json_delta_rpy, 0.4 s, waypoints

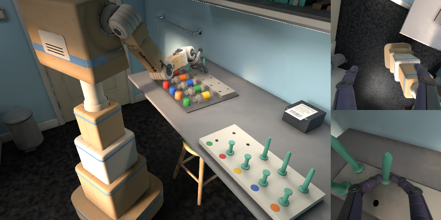R 618 -282 42, 70 -7 -71, -10 -99 0, 17, tips 0 -16 146, 0 18 147. L 272 216 200, 0 0 -100, 0 -100 0, 126, tips 0 75 146, 0 -74 147. Base. Camera -563 -919 671, 64 52 -57, 61 -79 -4

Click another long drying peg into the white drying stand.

{"right": {"position": {"x": 0.1, "y": 0.5, "z": 0.3}, "rotation": {"roll": 0.0, "pitch": -0.1, "yaw": 0.1}, "grip": 0.00, "thumb": {"thumb_x": 0.0, "thumb_y": 5.9, "thumb_z": -1.7}, "index": {"index_x": 0.0, "index_y": -6.6, "index_z": -2.0}}, "left": {"position": {"x": -0.3, "y": -0.4, "z": 0.2}}, "base": {"forward": 0.0, "left": 0.1, "turn_left": 0.0}}
